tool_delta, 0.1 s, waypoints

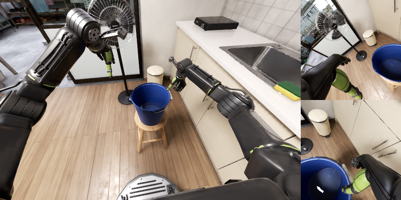R 150 521 577, -46 88 -8, 68 41 61, 72, tips 15 4 125, 21 90 126, 4 91 125, -12 91 122, -28 93 108. L -186 288 466, 0 100 0, 15 0 -99, 96, tips 15 12 123, 21 -106 124, 4 -106 125, -13 -107 122, -28 -104 102. Camera 1275, 0 74 67, 100 0 0

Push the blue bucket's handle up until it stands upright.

R493510528500500499499t500500500i500500500m500500500r500500500l500500500 L501500500500500500500
